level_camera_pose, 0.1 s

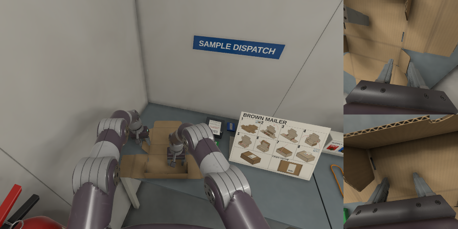R 25 859 495, 0 100 0, -100 0 0, 65. L -157 797 587, 19 98 2, -98 19 1, 41. Base. Camera 873, 0 69 72, 100 0 0
R506715374500600500400500500065 L461699397519598502402519501041 B500500500

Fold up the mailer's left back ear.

R506718373501600499400501500066 L468701396505600504400505501036
